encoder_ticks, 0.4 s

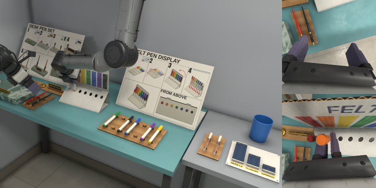R joints -14 1 -66 82 -54 -67 84, 179 78 113, 64 -1 -77, -2 -100 0, 11. L joints 6 49 -120 111 -59 -63 97, -6 190 149, 46 -38 -80, -64 -77 0, 94. Torso joints 623. Base. Camera -965 -429 689, 88 13 -46, 18 -98 7
1891,2054,1295,2981,1438,1290,2999,11,2120,2605,683,3305,1371,1330,3155,94,623,0,0,2048

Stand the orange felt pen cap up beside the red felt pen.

1907,2046,1287,2921,1433,1313,3044,0,2119,2605,682,3305,1371,1330,3156,94,623,0,0,2048
